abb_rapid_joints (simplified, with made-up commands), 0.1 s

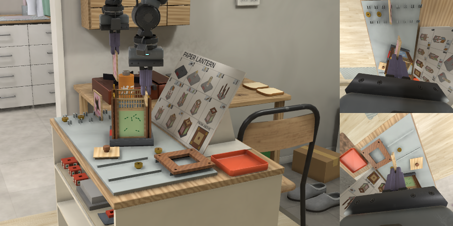R joints 85 38 -120 119 -62 -19 97, 338 -180 1003, 0 0 -100, -94 33 0, 4. L joints 89 37 -114 119 -69 -12 68, 371 166 1055, 1 0 -100, 98 -21 1, 4. Torso joints 779. Base. Camera -182 -1397 1362, 42 85 -31, 90 -44 2
T_ROB_R: MoveAbsJ [85.0,37.9,-119.9,119.0,-62.4,-18.8,97.0], v10, fine, tool0;
T_ROB_R: g_MoveTo 3.8;
T_ROB_L: MoveAbsJ [89.4,37.2,-113.6,118.8,-68.7,-12.1,67.6], v10, fine, tool0;
T_ROB_L: g_MoveTo 3.8;
Set_torso [778.6];
Set_base [0.0,0.0,0.0];

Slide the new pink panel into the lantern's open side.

T_ROB_R: MoveAbsJ [85.3,38.0,-119.7,119.3,-62.6,-18.6,97.2], v20, fine, tool0;
T_ROB_R: g_MoveTo 0.1;
T_ROB_L: MoveAbsJ [92.0,29.3,-111.6,121.4,-71.3,-8.8,74.8], v400, fine, tool0;
T_ROB_L: g_MoveTo 0.0;
Set_torso [776.0];
Set_base [0.0,0.1,0.0];
